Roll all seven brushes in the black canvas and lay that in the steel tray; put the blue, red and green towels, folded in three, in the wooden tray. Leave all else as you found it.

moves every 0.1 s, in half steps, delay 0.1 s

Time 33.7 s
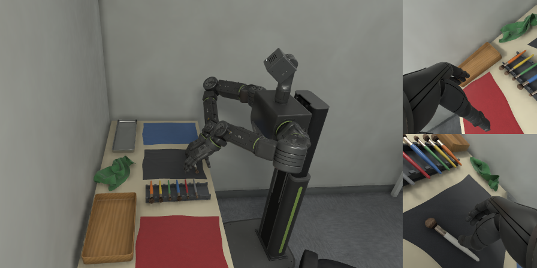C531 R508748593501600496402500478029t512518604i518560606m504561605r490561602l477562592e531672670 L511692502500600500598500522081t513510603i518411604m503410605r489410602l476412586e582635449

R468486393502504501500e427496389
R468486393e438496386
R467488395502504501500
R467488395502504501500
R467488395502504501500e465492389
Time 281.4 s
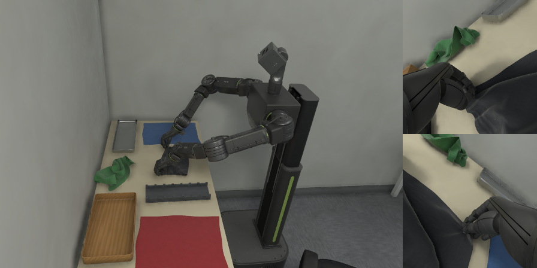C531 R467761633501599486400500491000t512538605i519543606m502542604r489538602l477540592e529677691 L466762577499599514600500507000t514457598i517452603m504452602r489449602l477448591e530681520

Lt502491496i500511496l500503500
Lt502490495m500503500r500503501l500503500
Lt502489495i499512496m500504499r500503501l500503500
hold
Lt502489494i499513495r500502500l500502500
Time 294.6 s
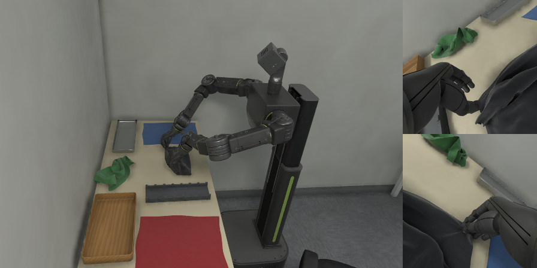C531 R467761633501599486400500491000t512539605i519544606m502541605r489538602l477540592e529677692 L483748579508598518599490513026t513480604i518441605m503442605r490441602l477440592e532672510

L472524506498486517500
L474524507498488517500
L478528507497490514500
L484530505499492511500
L490530502499494506500e500520522
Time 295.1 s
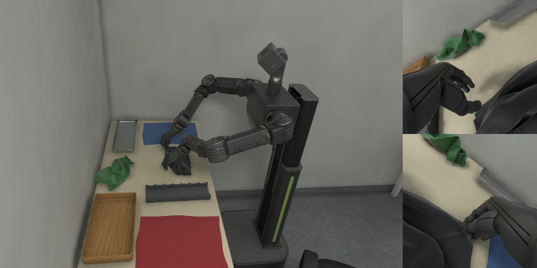C531 R467761633501599486400500491000t512539605i519544606m502541605r489538602l477540592e529677692 L476754581495598517597501522026t513480604i518441605m503442605r490441602l477440592e531678515

L497526501
L500522500
Rt505531484i497482492m502494497 L503522499
Rt505533482i496481491m502493496 L503522499
Rt506534481i497480490 L503520499
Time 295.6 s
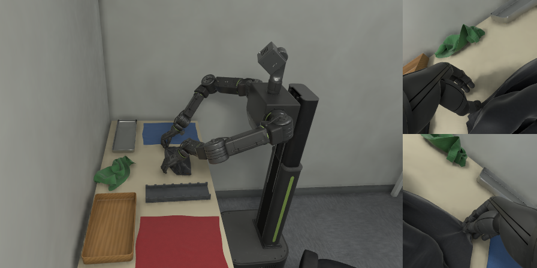C531 R467761633501599486400500491000t512539605i518544606m502542605r489538602l477540592e529676691 L475760581493598516597503524026t513480604i518441605m503442605r490441602l477440592e531682519

Rm502492496 L501512498
hold
hold
hold
L491504495500504500500
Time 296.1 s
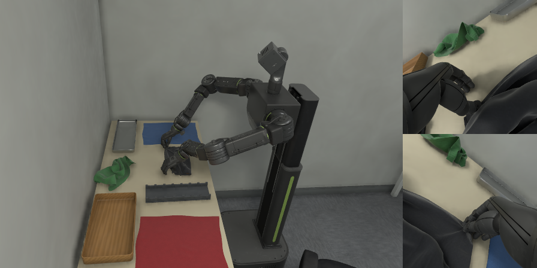C531 R467761633501599486400500491000t513541604i519545606m503542605r489538602l477540592e529676691 L475761581493598516597503524026t513480604i518441605m503442605r490441602l477440592e531684519

L479504493500506500500m500499501
L469504490500510500500
L464504490500510500500t499499501
L463504489500512500500m500497501e495494509
L461504488499512502500t498498500e497494510
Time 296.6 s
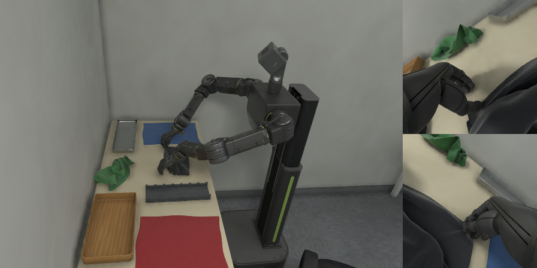C531 R467761633501599486400500491000t513541604i519546607m503542605r489538602l477540592e529676691 L470761580494598517598503519027t513482605i518441605m503443605r490441602l477440592e531683520

L461504488501510503500e495496513
L461504488501510503500
L463504489499510502500t498497500
L465504489500510500500t498498500m500498501
L475498491500508500500
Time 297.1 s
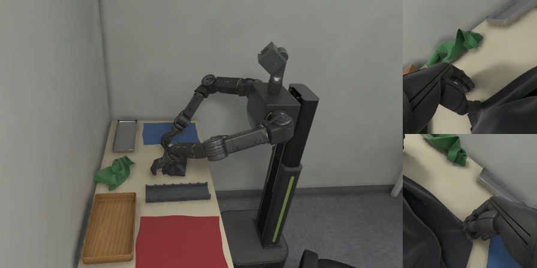C531 R467761633501599486400500491000t513541604i519546607m503542605r489538602l477540592e529676691 L461761578495598517599503510026t513480605i518441605m503441605r490441602l477440592e530682522

L486490493
L500482496500504500500t498499499
L511476497t500501500
L523478499501500498500t501501500m500501499
L530482498
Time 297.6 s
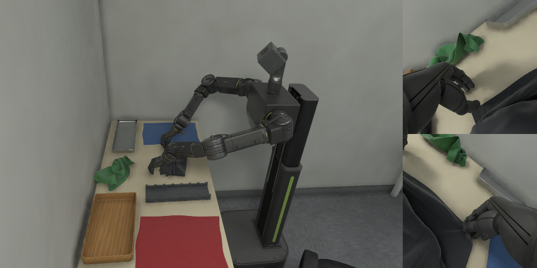C531 R467761633501599486400500491000t513541604i519546607m503542605r489538602l477540592e529676691 L460758577496598517600503507026t511479604i518441605m503440606r490441602l477440592e529680522

L534486500500500496500t501501500
L532488499500500496500
L523492499
hold
hold
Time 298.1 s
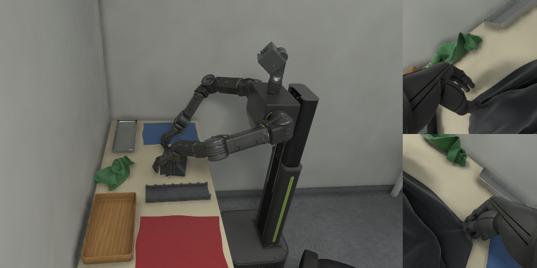C531 R467761633501599486400500491000t513541604i519546607m503542605r489538602l477540592e529676691 L466756577498598517600500507026t512480605i518441605m503441605r490441602l477440592e530678517

hold
L501490512498504499500l500499500e493488512
L501482523498506499500e489484521
L502478539497508501500
L503482547497508501500
L503490554498508499500
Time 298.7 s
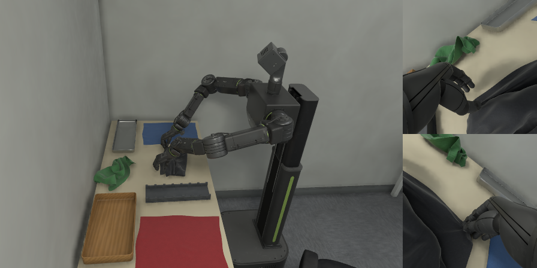C531 R467761633501599486400500491000t513541604i519546607m503542605r489538602l477540592e529676692 L466754580499599517600500504026t512480605i518441605m503441605r490441602l477439592e529675519

L502496556498506499500
L502500557498506499500
L502500557499506502500e493506553
L502502556499506502500
L503504551
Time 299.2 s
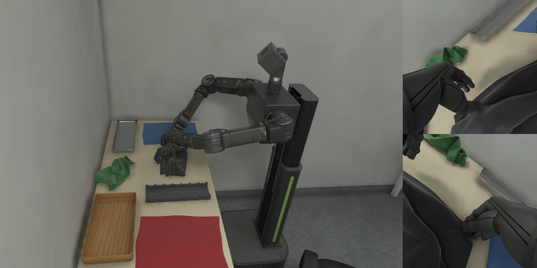C531 R467761633501599486400500491000t513541604i519546607m503542605r489538602l477540592e529676692 L466753593501599515600500499026t512480605i518441605m503441605r490441602l477439592e527676529

L506514537500504500500
L506522523
L504526509
L504526502
L505524496
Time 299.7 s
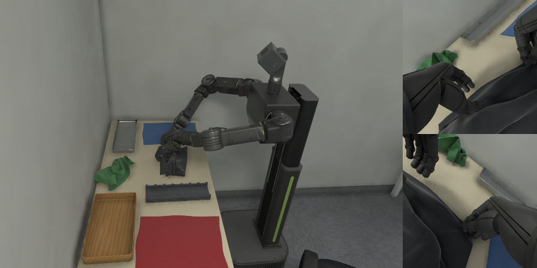C531 R467761633501599486400500491000t513541604i519546607m503542605r489538602l477540592e529676692 L466756601501599515600500496026t512480605i518441605m503441605r490441602l477439592e527679537

L506520492497498501500
L506512485
L507504479497496501500
L507500474497496501500
L506498471496494500500e500490487
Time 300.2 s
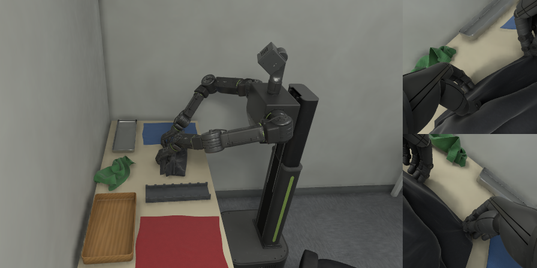C531 R467761633501599486400500491000t513541604i519546607m503542605r489538602l477540592e529676692 L467760599500599513600500498026t512480605i518441605m503441605r490441602l477439592e528682536

L508500472e498490487
L506498471496496498500
L506498471497496501500
L505498473497494501500
L507500474496494500500
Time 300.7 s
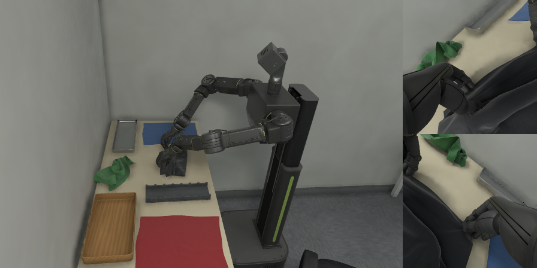C531 R467761633501599486400500491000t513541604i519546607m503542605r489538602l477540592e529677692 L468760593500599511600500501026t512480605i518441605m503441605r490441602l477439592e527680532

L507500474
L508500472496496498500
L506498471497496501500t500501500
L506498471497494501500
L505498473496494500500
